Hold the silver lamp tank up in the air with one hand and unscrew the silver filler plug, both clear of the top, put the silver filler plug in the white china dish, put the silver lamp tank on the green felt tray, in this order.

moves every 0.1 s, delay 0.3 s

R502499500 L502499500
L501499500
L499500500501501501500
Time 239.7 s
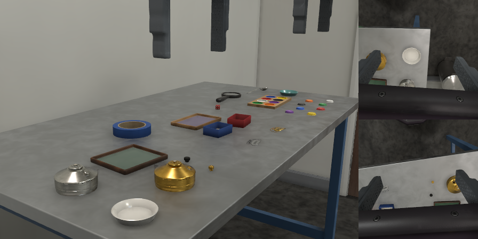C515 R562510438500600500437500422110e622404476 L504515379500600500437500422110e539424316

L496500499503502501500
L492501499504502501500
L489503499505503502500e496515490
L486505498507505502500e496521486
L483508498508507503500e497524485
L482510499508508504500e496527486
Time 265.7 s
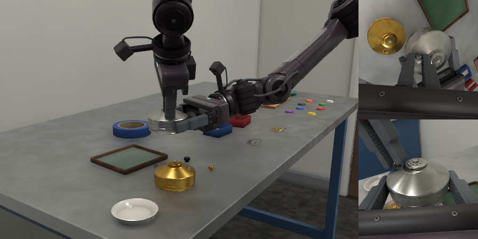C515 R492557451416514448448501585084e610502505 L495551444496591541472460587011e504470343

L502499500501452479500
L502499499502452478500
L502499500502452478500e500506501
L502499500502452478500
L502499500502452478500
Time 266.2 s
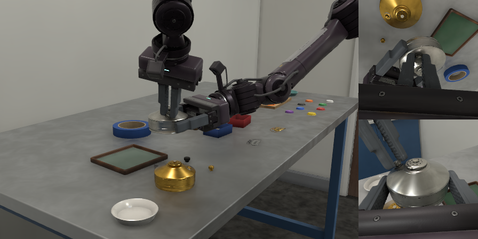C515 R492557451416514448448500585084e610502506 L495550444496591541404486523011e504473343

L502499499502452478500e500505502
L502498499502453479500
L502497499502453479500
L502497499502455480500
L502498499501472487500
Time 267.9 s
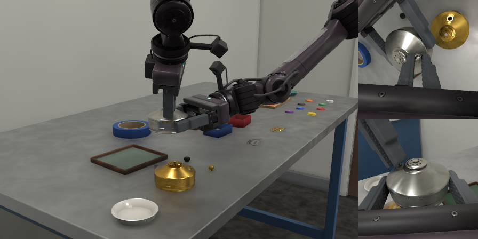C515 R492557451416514448448501585084e610502506 L495550444497591542486541410011e505480342

L501498500500500501500
L501499499500501501500
L501499500499517508500
L502499500498537517500
L502499501498546521500
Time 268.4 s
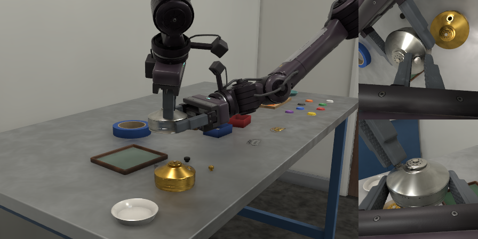C515 R492557451415514449448501585084e610502506 L495550444497591542486541410018e505479342

L501500501498547522500
L501500501498548522500e498493504
L501499500498548522500
L502499500498547522500
L502499500498548522500
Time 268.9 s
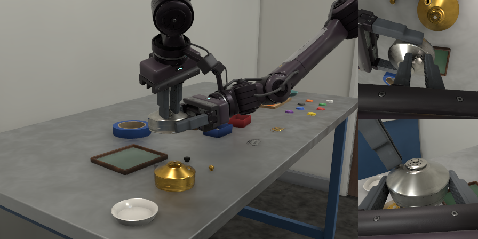C515 R492557451415514448448501585084e610502506 L495550444497591541413518454018e505477342

L502499500498548522500e498492504
L501499500498548522500
L501499500498548522500
L502499500499548522500
L502499500499548522500
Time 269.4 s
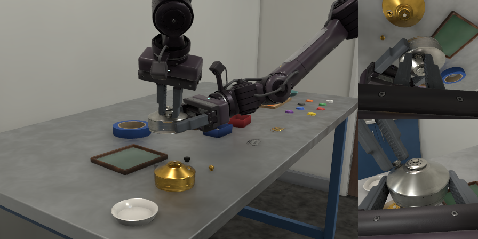C515 R492557451415514449448501585084e610502506 L495551444497591541408481535018e504474343

L502499500498547522500e499493503
L502499500498547522500
L501499500498548522500
L501500500498548522500e499492505
L501498501498548522500
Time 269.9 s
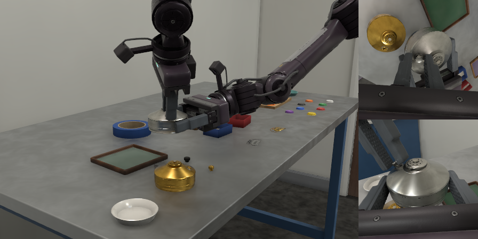C515 R492557451415514448448501585084e610502506 L495550444497591542485458590018e504471343

L502498500498548522500
L502499499499548522500
L502499499499548522500
L501499500498547522500e499490505
L502499500498547522500
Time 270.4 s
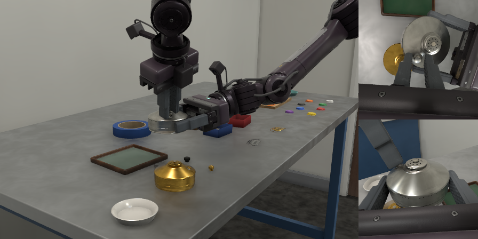C515 R492557451415514448448501585084e610502506 L495550444498591541577475559018e504467344

L502499501498546521500
L502499500499532514500
L501499500499512506500
hold
L502499500500500500500
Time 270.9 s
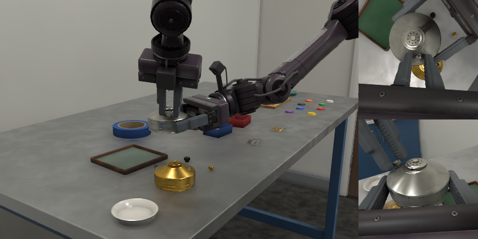C515 R492557451415514449448501585084e611503506 L495550444498591541595514474018e504462345

hold
L502499500500500500482
hold
hold
hold
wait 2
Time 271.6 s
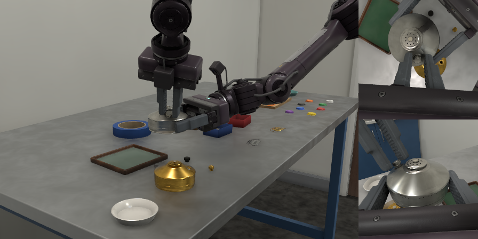C515 R492557451415514448448501585084e611503506 L495550444497591541595515472018e504462345

L502500500500498499500
L502500500501483492500
L502499499501464484500
L502499499501455480500e499505502
L502499500502453479500
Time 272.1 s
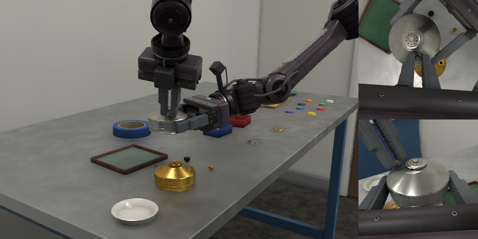C515 R492557451416514448448501585084e611503506 L495550444497591541596513477010e504462345

L502500500502452478500
L502500499501452478500
Re499502498 L502499499501452478500e499505503
L502500500501452479500
L502500500501452479500
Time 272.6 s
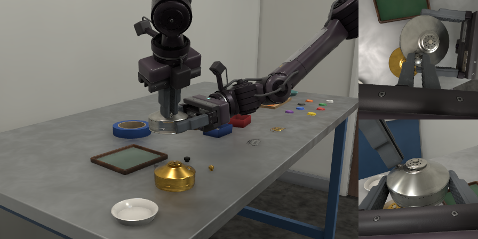C515 R493557451416514448448500585084e610502506 L495550444497591541577475559010e504466344

L502500500502452478500
L502499499501452478500
L503499499501452478500e499504504
L503500500501453479500
L503500500501453478500
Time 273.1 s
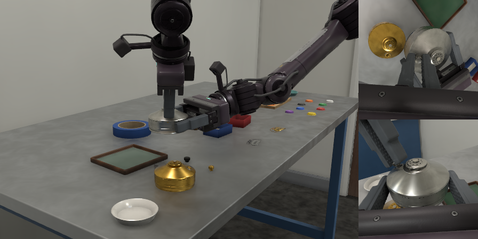C515 R492557451416514448448501585084e611503506 L495550444497591541486459590010e504470343

L503499500501452478500
L502499500501452478500
L502499500502453478500e500506503
L502499500502453478500
L502500500502452478500
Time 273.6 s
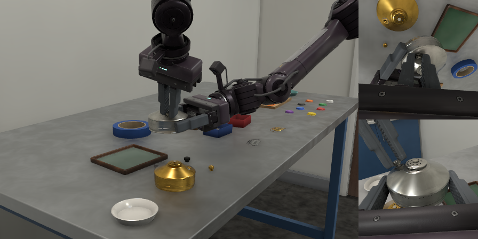C515 R492557451416514448448501585084e611502506 L495550444497591541408481535010e504474343

L502500500501452478500e499504504
L502498500501452478500
L502497500502452479500
L502498500502453479500
L502498499502454479500
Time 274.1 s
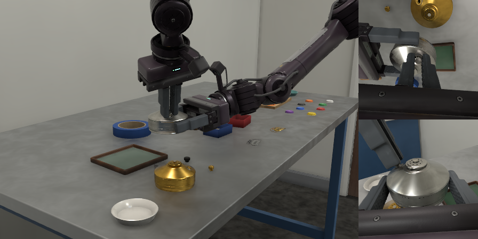C515 R492557451416514448448501585084e611502506 L495550444498591541418522447010e505477342

L502498499501468486500
L502498499500488494500
hold
hold
L502498500500501501510
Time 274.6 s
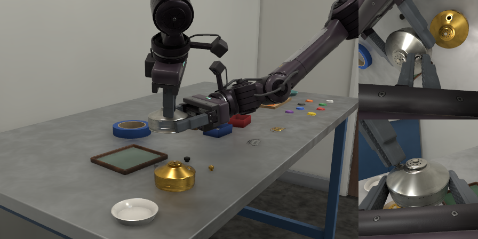C515 R492557451416514448448501585084e611502506 L495550444497591541485541410011e505480342

L502498500500501501507
hold
hold
hold
L501499500500500500500
L501499500499507503500
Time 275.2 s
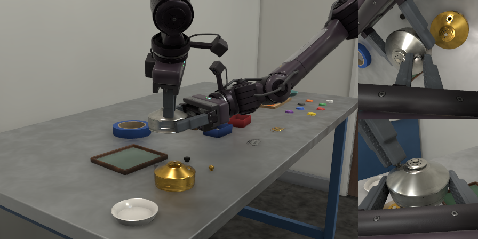C515 R492557451415514448448501585084e611502506 L496550444498591541485541410018e505480342

L501500500499526512500e498494504
L501501501499542520500
L501500501499548522500
L502500500498548522500
L502499500498548522500
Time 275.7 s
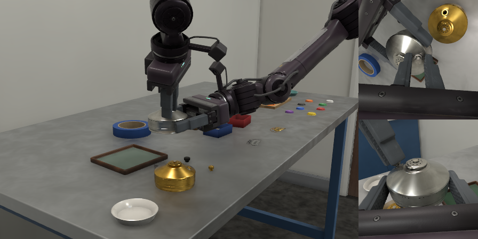C515 R492557451415514448448501585084e611502506 L495550444498591541457536417018e505479342

L502499500499548522500e498491504
L502499500499547522500
L501499500499547522500
L501499500498548522500
L501499500498548522500
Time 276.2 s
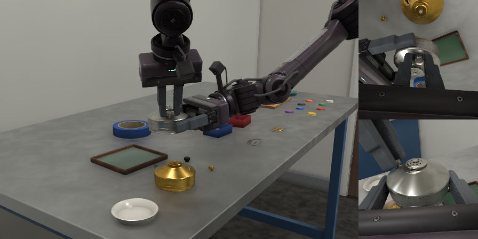C515 R492557451415514448448501585084e611503506 L495550444498591542401502490018e504476342

L502499500499548522500
L502499500499548522500e499492502
L502499500498548522500
L502499500499548522500
L502499500499548522500
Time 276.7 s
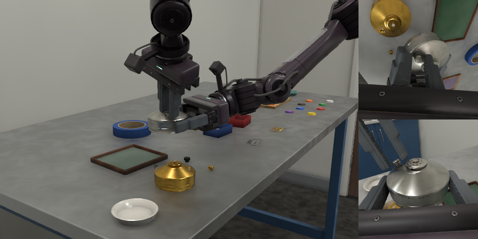C515 R492557451415514448448501585084e611503506 L495550444498591542439466571018e504473342

L502499500499547522500
L502499500499547522500e499491504
L501499500499548522500
L501499501499548523500
L502499500498548522500
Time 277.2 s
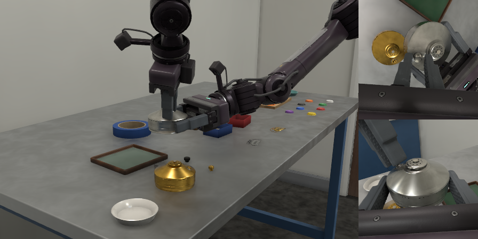C515 R492557451415514448448501585084e611502506 L496550444498591542535461585018e504470343

L502499500498548522500
L501499500499548522500e499492505
L501499499499548522500
L501499500499540519500
L502499500499521510500
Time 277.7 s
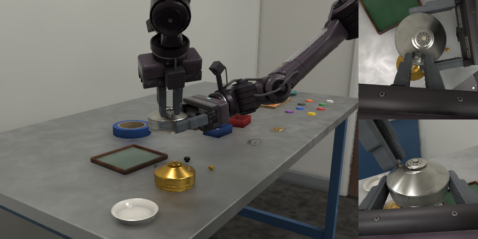C515 R492557451415514448448501585084e611503506 L496550444499591541598494518018e504465344

hold
hold
L502500500500500500482
hold
hold
hold
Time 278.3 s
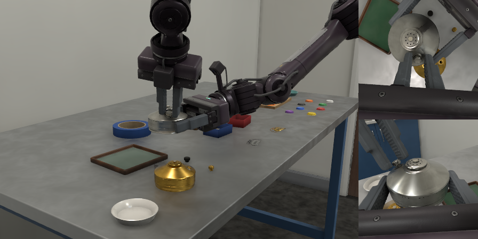C515 R492557451415514448448501585084e611502506 L495550444498591541595515472018e504463345

L502499500500499499500
L502499500501483492500
L502499499501464484500e500503501
L502499499501454479500
L502498500501452478500
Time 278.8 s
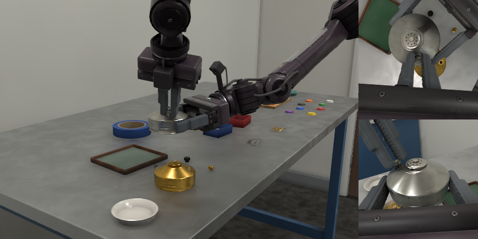C515 R492557451416514448448500585084e611502506 L495550444498591541595514472011e504463345

L502498500501452479500
L502499499501453479500
L502499499501453478500e499505501
L502499499501452478500
L502500500501452478500
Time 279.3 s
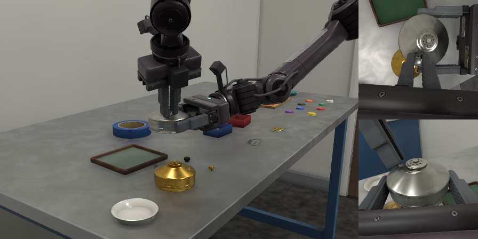C515 R493557451416514448448501585084e611503507 L495550444498591541583479552011e504466344

L503500500501452478500
L503499500501452478500
L503499500501453478500e499504504
L502499500501453478500
L502499500501452478500
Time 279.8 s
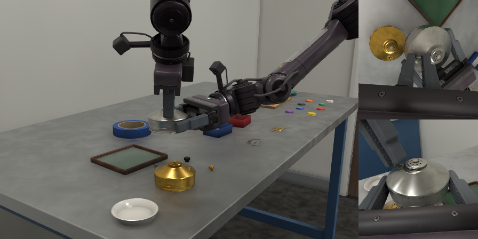C515 R492557451416514448448501585084e611503506 L495550444498591542496458591011e504470343

L503499499501452477500
L503499500501453477500
L502499500501453478500e499504505
L502499500501452478500
R501499500500500501500 L503499500501452478500
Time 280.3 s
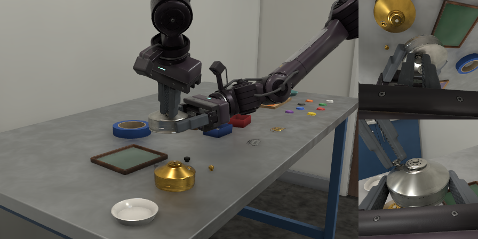C515 R492557451416514448448501585084e611502506 L495550444498591542413478544011e504474342

L503499500501453478500
L502498500501453478500
L502497500502452477500e500503502
L502497499502452478500
L502497499501454479500
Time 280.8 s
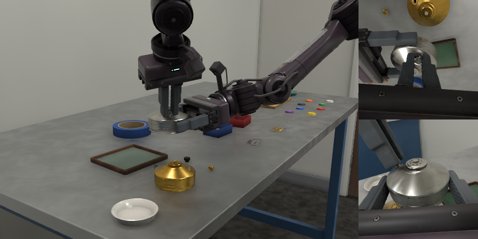C515 R492557451416513448448501585084e611503506 L495550444497591541412518455011e505477342

R502500501 L502498499501469485500
L502498500501488494500
hold
hold
L501497499500501500510
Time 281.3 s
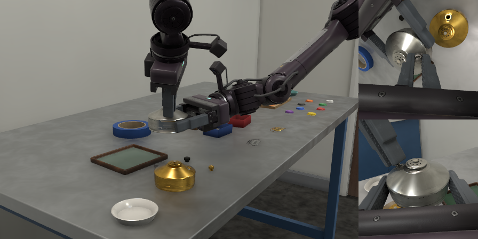C515 R492557451416513448448501585084e611503506 L496550444498591541483540410011e505480342

L501497499500501500507
hold
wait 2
L502499500
L502500500499508504500
L502501500499526513500
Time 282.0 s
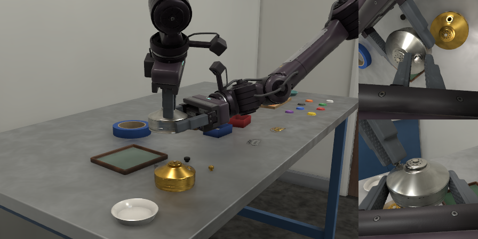C515 R492557451415514448448500585084e611503506 L495549444499591542486541410018e505480342

L501500501499542520500e498494503
L501500501499547522500
L501500501499548522500
L502500500499548522500
L502499500499548522500e498492504
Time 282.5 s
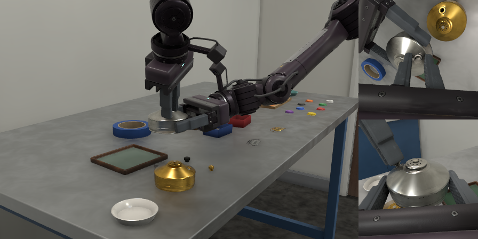C515 R492557451416513448448500585084e611503506 L496550444498591541447534422018e505478342

L501499500499548522500
L501499500499547522500
L502499500499547522500
L502498500499548522500
L502499499498548522500e498491505
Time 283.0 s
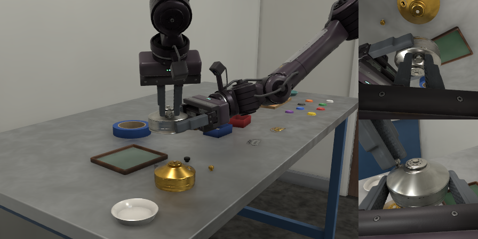C515 R492557451415514448448500585084e611503506 L495550444498591542400498500018e504475342

L501499500499548523500
L502499501499548522500
L502500500499548522500
L501499500499548522500
L502499499499547522500
